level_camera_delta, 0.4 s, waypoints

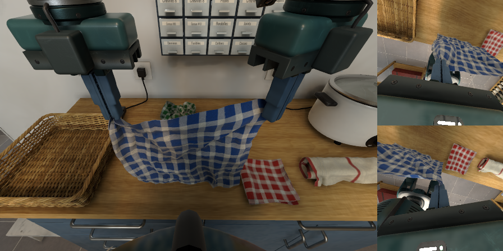R 126 143 190, 0 100 0, 87 0 50, 0. L -117 146 197, 0 100 0, 100 0 0, 1. Base. Head 0 42. Camera 1358, 0 67 74, 100 0 0

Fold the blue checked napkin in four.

R492502471500500500499 L490501471500499500499 B500500500
